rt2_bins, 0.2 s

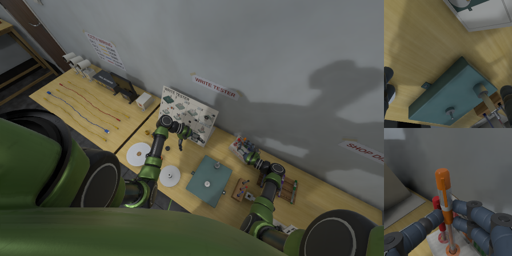R 534 -194 146, 85 43 -30, 45 -89 -1, 8, tips 0 -13 145, 12 12 146, -12 12 146. L 441 113 145, -15 -40 -90, 39 -86 31, 126, tips 0 75 145, 12 -74 147, -12 -74 147. Base. Camera 97 17 977, 48 13 -87, 26 -97 0

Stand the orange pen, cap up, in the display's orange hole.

0 128 128 119 128 128 128 255 128 128 128 128 128 128 128 128 128 128 128 128 128 128 128 0 128 128 128 128 128 128 128 128 128 128 128 128
